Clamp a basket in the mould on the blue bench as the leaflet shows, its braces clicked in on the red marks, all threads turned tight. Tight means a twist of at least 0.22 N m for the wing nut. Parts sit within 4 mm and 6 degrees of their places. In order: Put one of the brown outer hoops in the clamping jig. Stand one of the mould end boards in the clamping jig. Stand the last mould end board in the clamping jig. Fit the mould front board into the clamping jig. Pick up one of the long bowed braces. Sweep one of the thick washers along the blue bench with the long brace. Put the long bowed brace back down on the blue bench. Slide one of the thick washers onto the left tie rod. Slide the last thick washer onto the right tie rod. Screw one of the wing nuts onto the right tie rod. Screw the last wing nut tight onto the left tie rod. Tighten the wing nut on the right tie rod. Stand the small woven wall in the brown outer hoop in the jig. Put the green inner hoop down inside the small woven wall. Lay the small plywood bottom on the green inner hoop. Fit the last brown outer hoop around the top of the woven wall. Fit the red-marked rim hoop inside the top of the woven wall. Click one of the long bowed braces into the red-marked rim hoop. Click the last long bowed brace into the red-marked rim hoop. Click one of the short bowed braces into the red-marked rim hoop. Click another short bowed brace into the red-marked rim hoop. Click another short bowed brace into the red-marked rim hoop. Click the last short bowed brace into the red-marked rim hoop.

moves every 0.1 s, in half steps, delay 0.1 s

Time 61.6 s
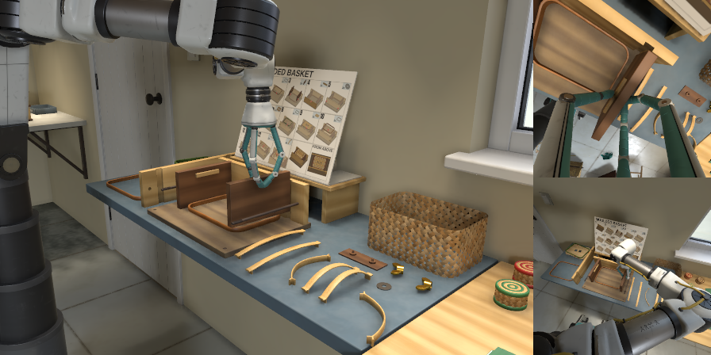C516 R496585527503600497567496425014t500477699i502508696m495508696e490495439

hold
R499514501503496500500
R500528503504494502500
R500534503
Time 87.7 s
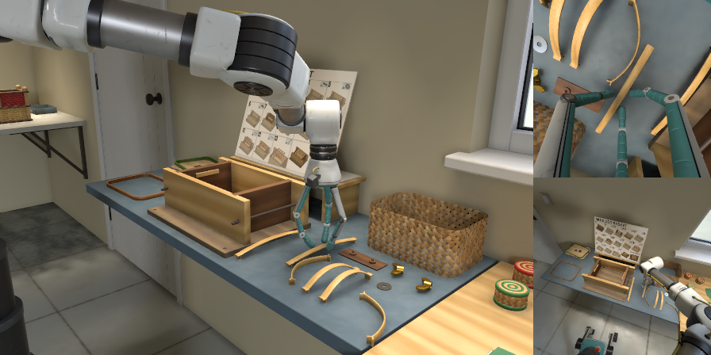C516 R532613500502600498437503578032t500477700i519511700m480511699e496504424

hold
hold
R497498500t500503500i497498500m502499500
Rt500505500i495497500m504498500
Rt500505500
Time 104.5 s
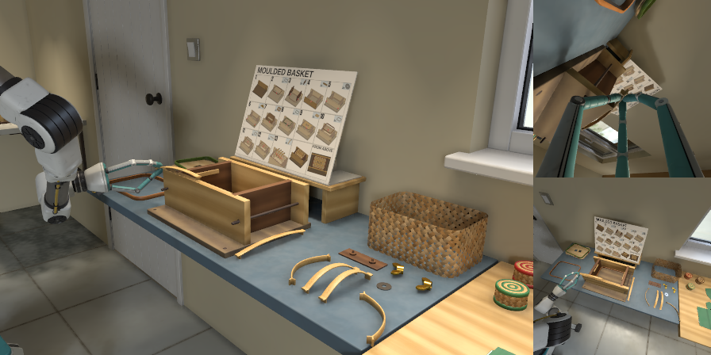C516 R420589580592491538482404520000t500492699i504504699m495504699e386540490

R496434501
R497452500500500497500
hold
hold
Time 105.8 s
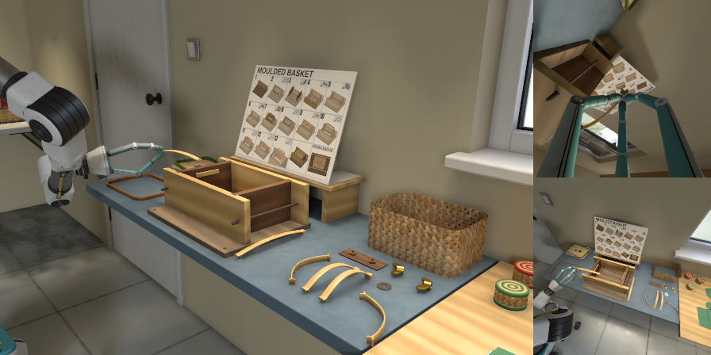C516 R420578588592490538482404520000t500492699i504503699m495503699e388536497

B543545500
B544546500
B543545500
B539541500
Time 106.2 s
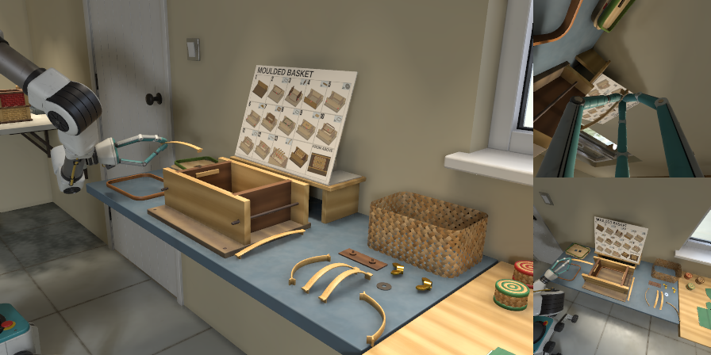C516 R417578616592490538481404520000t500492699i504503699m495503699e386537523

B534535500
Ri489488494m512489494 B527528500
B519519500
B509510500
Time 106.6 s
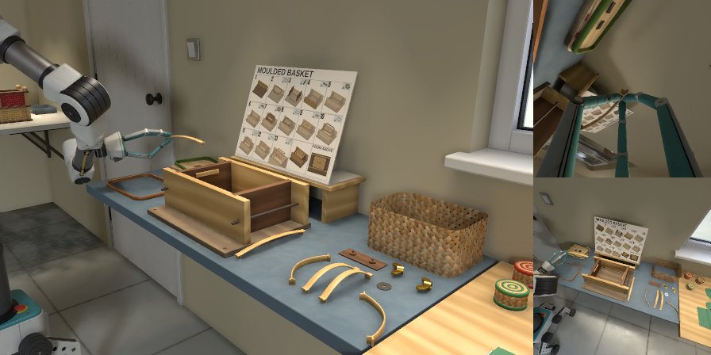C516 R415578637592490538481404520000t500492699i504503699m495503699e385536544

hold
hold
hold
hold
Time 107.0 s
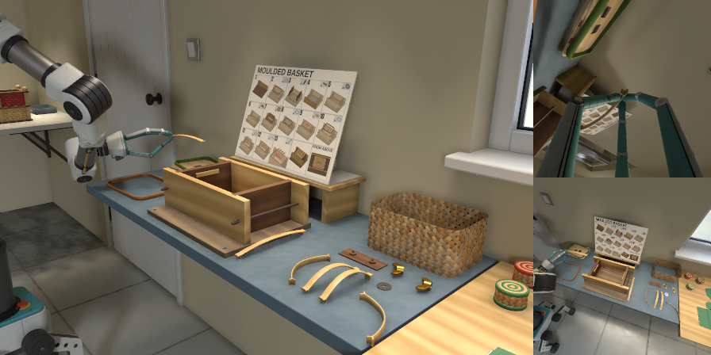C516 R415578640592490538482404520000t500491699i504503699m495503699e385536547

hold
hold
hold
hold
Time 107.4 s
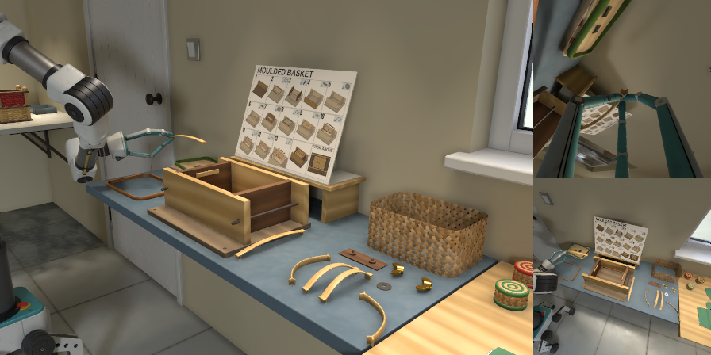C516 R416578640592490538482404520000t500491699i504503699m495503699e385536547

hold
hold
R499502490480510496500
R499504482459520494500i490487494m511489494
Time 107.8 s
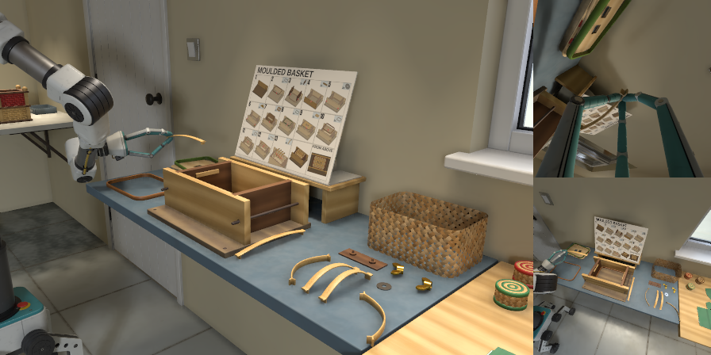C516 R415578640592490538482404520000t500491699i504503699m495503699e385536547

R497506470444526492500e492512494
R492504459438526492500e484518479
R488504446437524493500e478522464
R486500437437522493500e474520456
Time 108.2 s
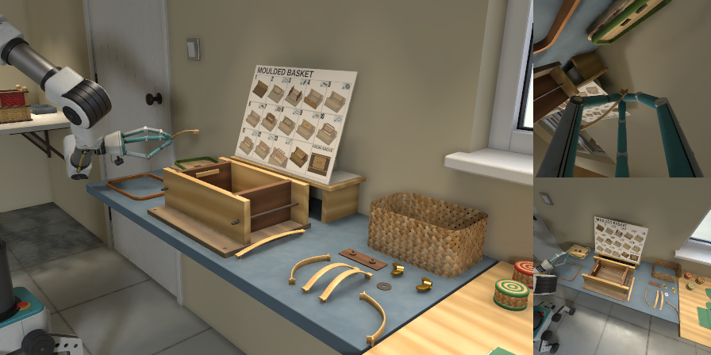C516 R416580634596496526483416552000t500491699i504503699m495503699e383538547

R483498428435522494500e473518449
R482496424435520497500e471514445
R484494417434520498500e473508441
R485490416435520500500e475502437
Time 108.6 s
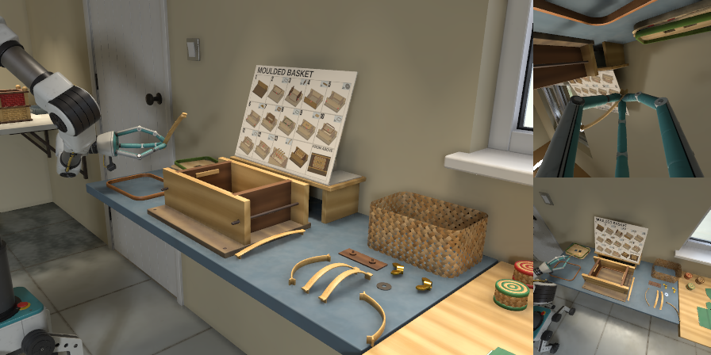C516 R414580622599501516488439578000t500491699i504503699m495503699e379542539

R490488412435518503500e473496435
R493484409435518506500e475490434
R497482408433516507500e479482433
R503478408435516508500e483476434
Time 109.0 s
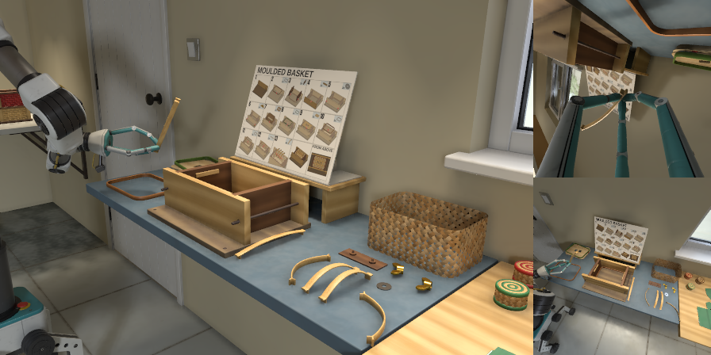C516 R412579604600508502500478598000t500491699i505503699m495503699e374542528

R510476410433514510500e484470436
R515472413434514511500e482468435
R522470415434514514500i485491493m514492493e486462437
R528466418434512517500e489454440
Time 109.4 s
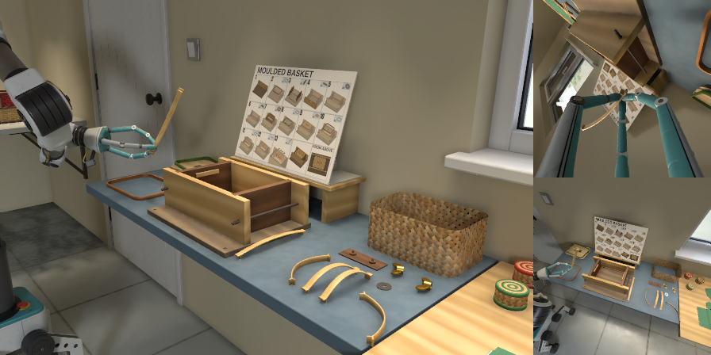C516 R414576588599513490508517598000t500491699i505503699m495503699e371537518

R535464422435512518500e500446446
R540462425435510521500e504438453
R547460430437510523500e512432459
R554458434438508524500
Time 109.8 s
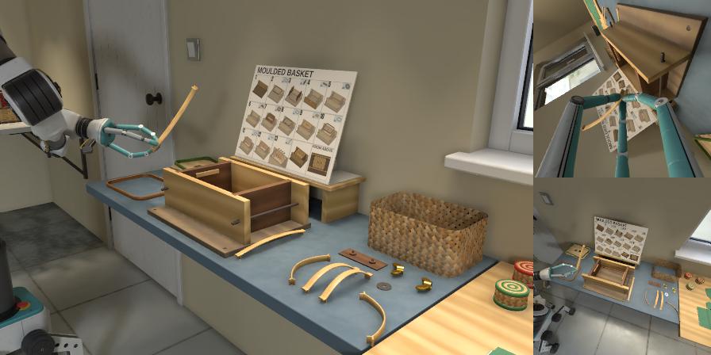C516 R421571574596518478509554584000t500491699i504503699m496503699e370529509

R562456440438508527500
R566454445439508528500
R570452452439506531500
R573452458440506533500
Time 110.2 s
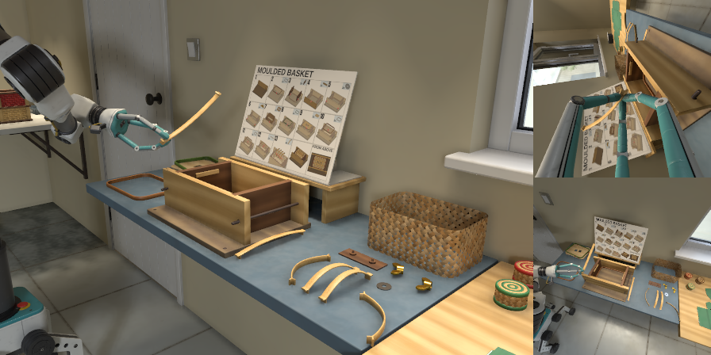C516 R432564562591523466501581558000t500491699i504503699m496504699e374516505

R578452464442504534500
R581454470443504536500
R583454475445504537500
R579458482447502537500
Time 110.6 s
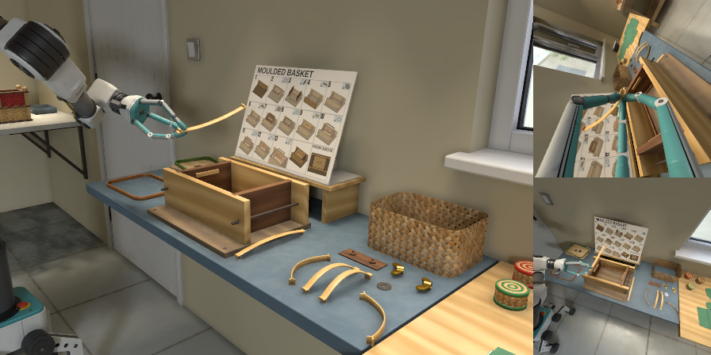C516 R445557556585527455484595527000t500491699i504503699m496504699e378504504

R554470491463502528500
R527482497481500515500
hold
hold
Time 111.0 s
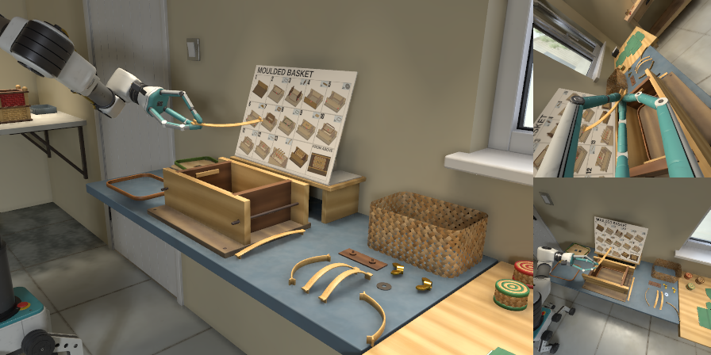C516 R454553553580530448470595508000t500491699i504503699m496504699e380503506

hold
hold
R524486500482500513500
R552474501466500528500
R573468506454500542500
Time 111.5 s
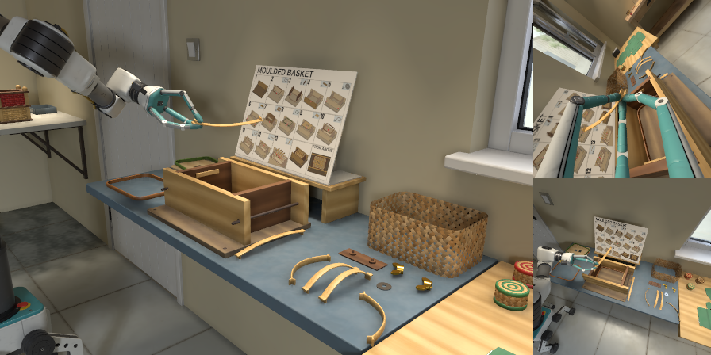C516 R455552553580530448468595506000t500491699i504503699m496504699e380503506

R576468512451500547500
R570472517451498547500
R561474523453496549500
R551482529454496550500
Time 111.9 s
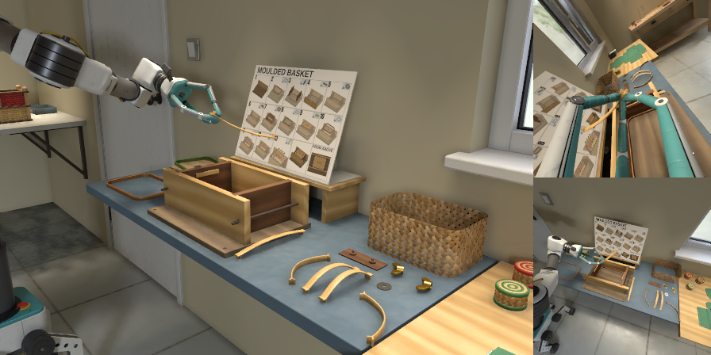C516 R467548554571534438445581482000t500491699i504503699m496504699e383511515

R542488534457496550500e532526582
R528494537464496544500e535492571
R515498535473496536500e537452553
R507498526479498527500e536428540
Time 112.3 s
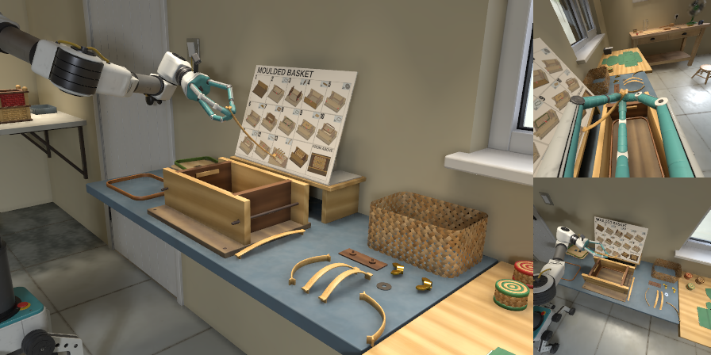C516 R475546559562537430425555463000t500491699i504503699m496504699e389516528

R503500519482500525500e532430538
R502498511486500518500e523452531
Re512472516
hold
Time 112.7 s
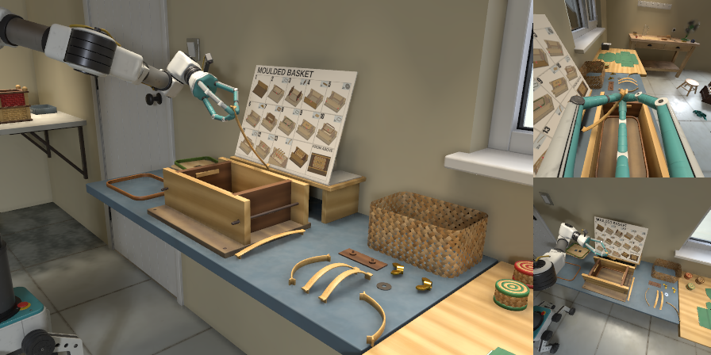C516 R477547563556537426418538457000t500491699i504503699m496504699e395505536

hold
R496496501501500501500
hold
R496496501
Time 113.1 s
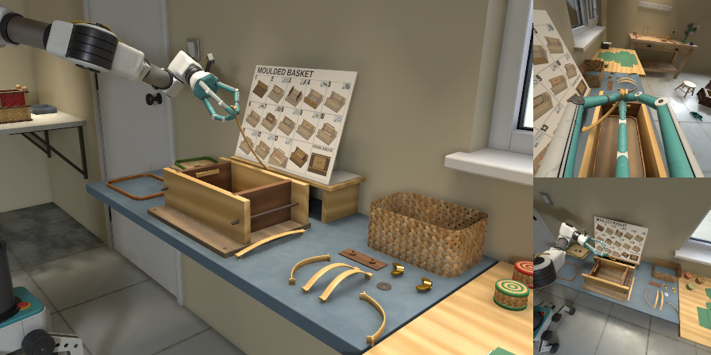C516 R477547563556538426418536456000t500491699i504503699m496504699e395503536

R499502501
R511520506501502499500
R525538512
R534554520
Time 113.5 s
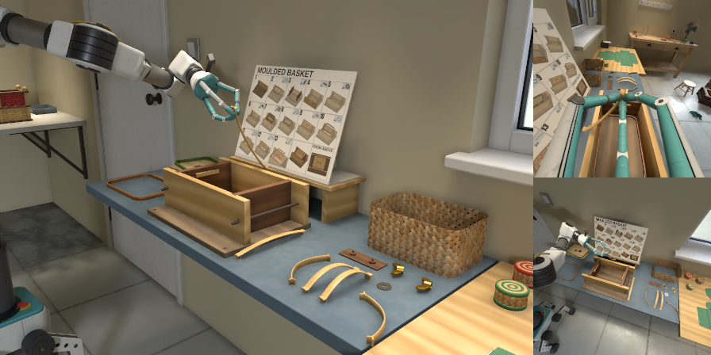C516 R477548563555538426417536457000t500491699i504503699m496504699e395504537

R536560524
R534564526501500499500
R533566527504500496500
R530568524506500492500
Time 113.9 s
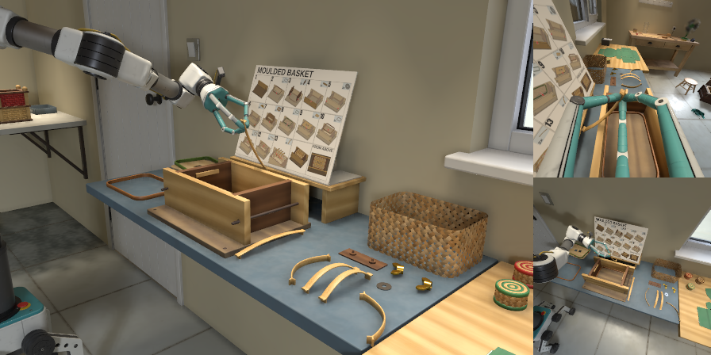C516 R484558567555538426417536458000t500491699i504503699m496504699e396509545

R527568521508498488500
R520558516506498489500
R515546513506498492500
R512536510506500492500
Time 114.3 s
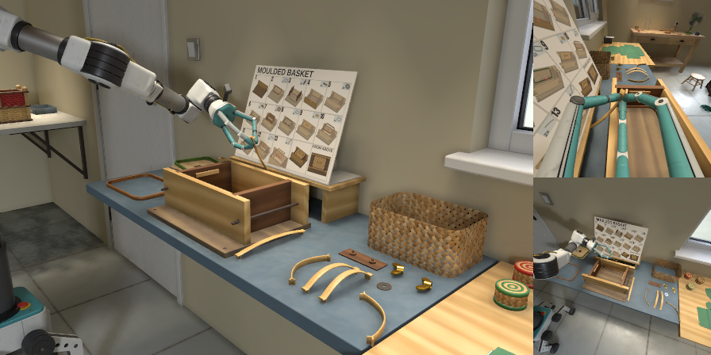C516 R489569570556538427419541459000t500491699i504503699m496504699e396515553

R514532512508500490500
R515526513508498490500
R516524515508498490500
R516524515508498490500
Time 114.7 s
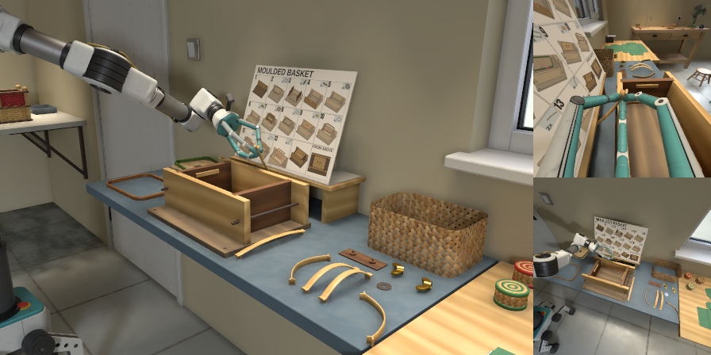C516 R492576573558538428421547461000t500491699i504503699m496504699e395518558

R514524512508500490500
R507516507
R503506503
R500502503499500501500
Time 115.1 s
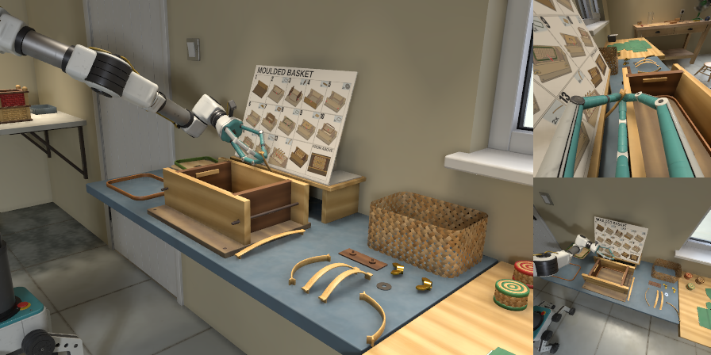C516 R495581575561538430424553463000t500491699i504503699m496504699e394521562

R500504503
hold
R499498501497500503500
R496488498494498508500
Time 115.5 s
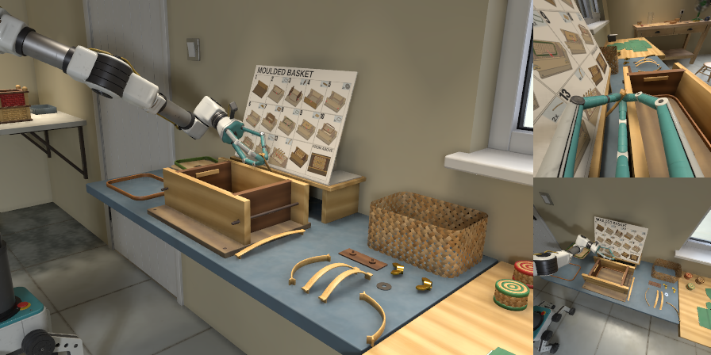C516 R496582576560538430423552462000t500492699i504504699m496504699e394522563

R493480498491498514500
R490474495488500516500
R488472492486500518500
R488472492486502518500
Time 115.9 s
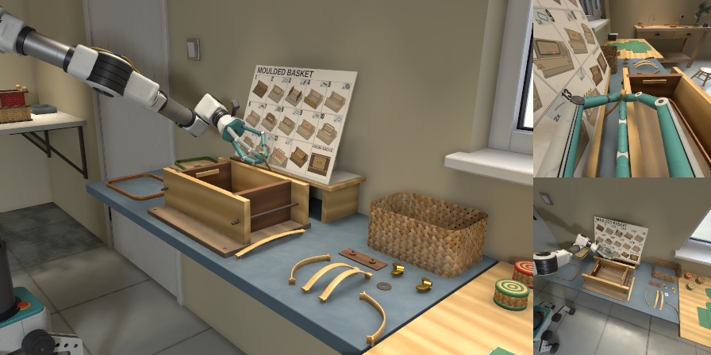C516 R495580576558538428421545459000t500492699i504504699m496504699e394521564

R489472494486500521500
R492474497486502521500
R494476500485500522500
R499476501484500520500
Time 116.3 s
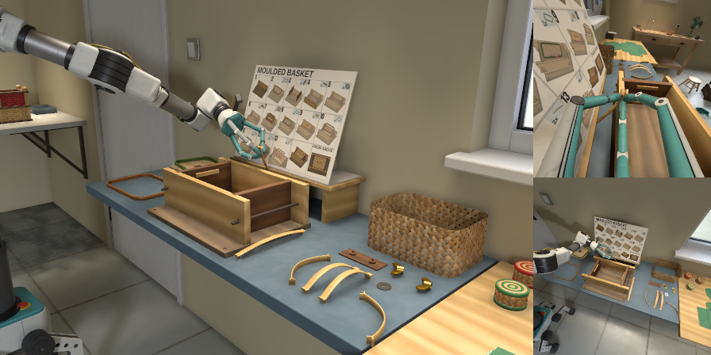C516 R494576574554539425416532457000t500492699i504504699m496504699e395518565

R500478503485500522500
R500480503485500522500
R500482503485500522500
R499482501484500520500
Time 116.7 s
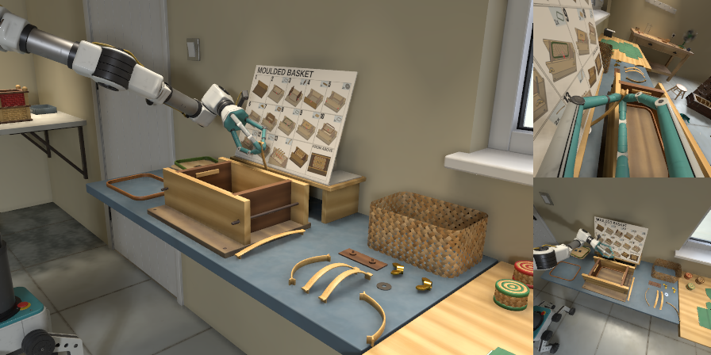C516 R494573574549538422413519455000t500492699i504504699m496504699e395517570

R497484500486500518500
R494490500491500511500
hold
hold
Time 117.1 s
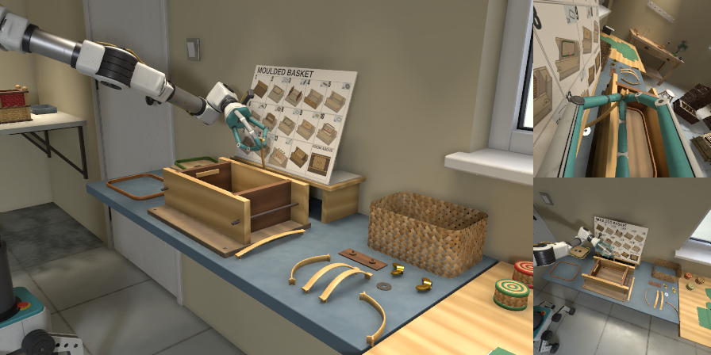C516 R494571575544537418411503454000t500492699i504504699m496504699e395517576

hold
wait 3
R493496498
hold
hold
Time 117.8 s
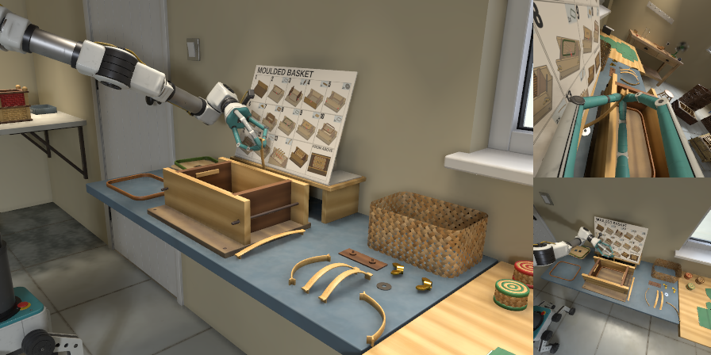C516 R494571575544537418411503454000t500492699i504504699m496504699e395517576

hold
R494468497
R490440495
R486410491e519452456
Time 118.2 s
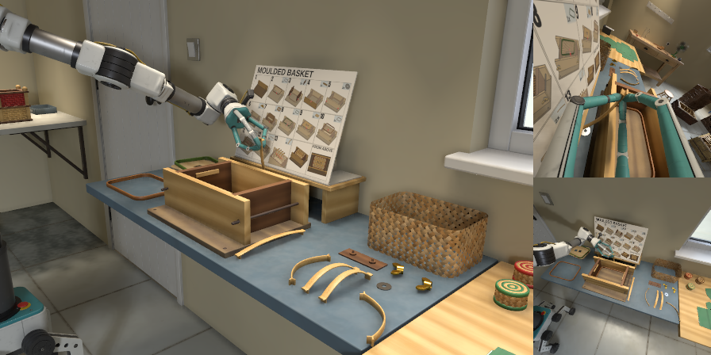C516 R494571574544537418411503454000t500492699i504504699m496504699e395517575

R481396488
R479386486
R478384488
R478384491501498501500
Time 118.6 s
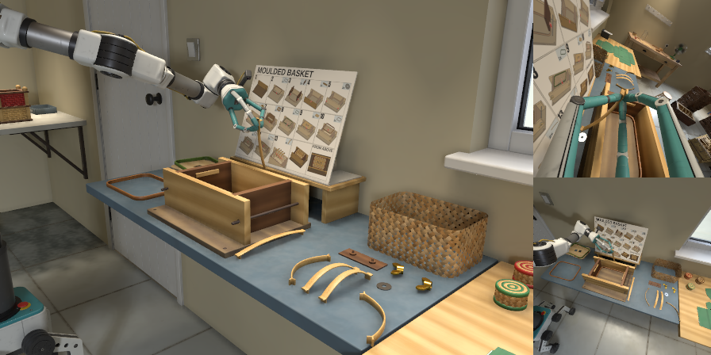C516 R492554573545537418412503453000t500492699i504504699m496504699e398508565

R475386496503494503500
R458402519508478503500
R436422545514462503500e497456414
R416444574518452505500e491464413
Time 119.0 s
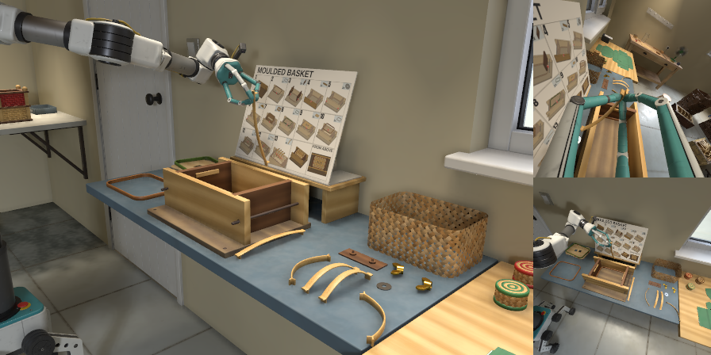C516 R488536573548539421414503449000t500492699i504504699m496504699e400500555

R405460589518450505500e492472435
R405476600517454504500
R407484606515458502500
R410490609514460503500
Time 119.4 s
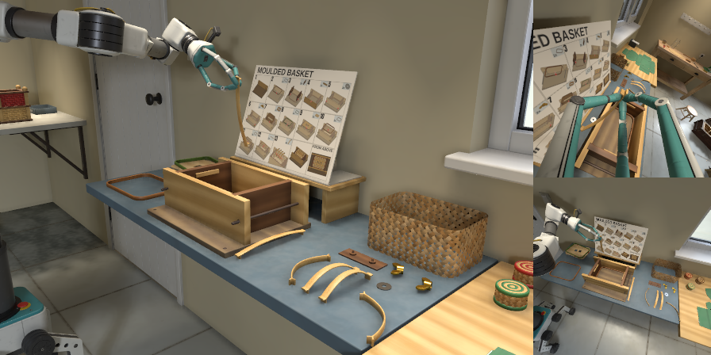C516 R475529588567548443432508427000t500492699i504504699m496504699e398495543

R412494611513462502500
R414498611513462502500
R416500609511462501500
R417500611511464501500
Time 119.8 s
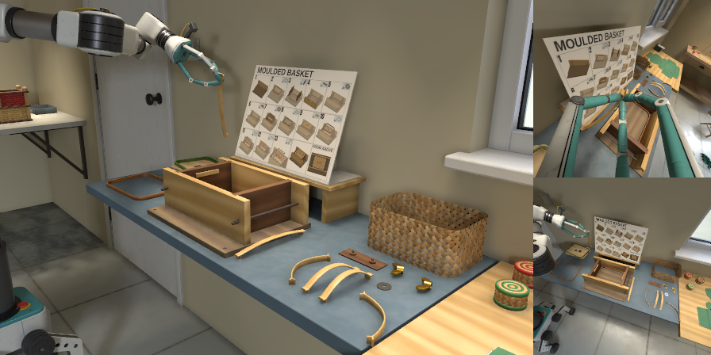C516 R461528608577552464451513414000t500492699i504504699m496504699e398495544

R417502611513464499500e504508531
R420502614511464498500e505506536
R421502613511464498500
R423502614511462498500
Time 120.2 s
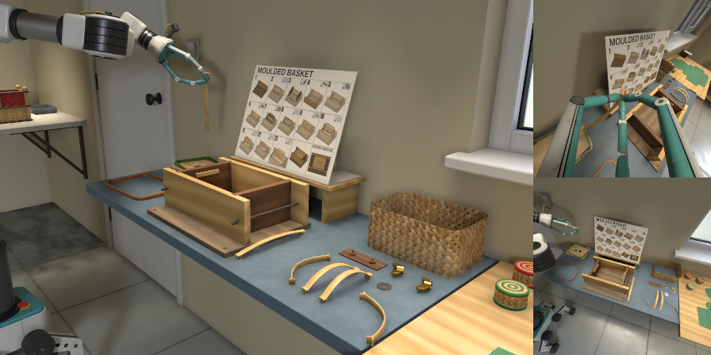C516 R448529629583554485470520407000t500492699i504504699m496504699e399497550

R424504613511462498500
R426504614510462496500
R426504614512464495500
R428504614512464495500
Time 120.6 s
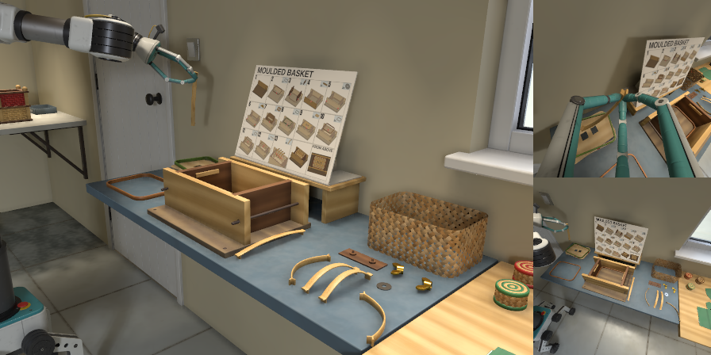C516 R436530650585552507492526404000t500492699i504504699m496504699e400499559

R428504614512462495500
R428502614512462495500
R427502616512462492500
R427504616512462492500
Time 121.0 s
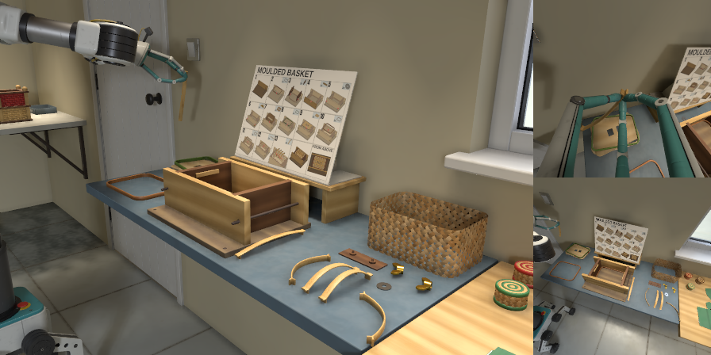C516 R424531671583549528513532406000t500492699i504504699m496504699e400502568

R428504614513460491500
R427504613513460491500
R426504611515460489500
R423504611516460491500
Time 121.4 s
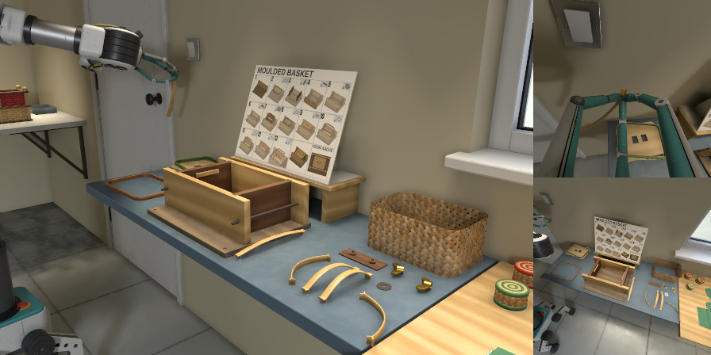C516 R411532692576542550535537414000t500492699i504504699m496504699e398505577

R425504604516460491500
R443502574513470494500
R466500540
hold
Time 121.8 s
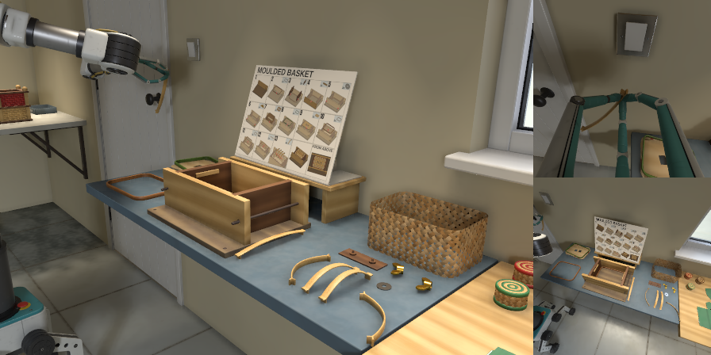C516 R399532711565533568555542427000t500492699i504504699m496504699e396508584

hold
hold
hold
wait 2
R499498499
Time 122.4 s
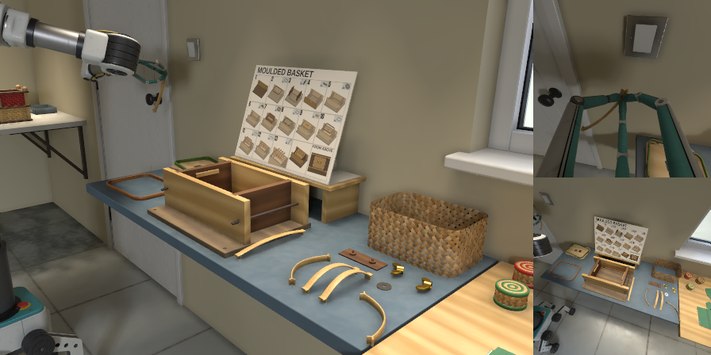C516 R397532713563532570557543430000t500492699i504504699m496504699e396509584

hold
hold
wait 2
B500499500
B499496500
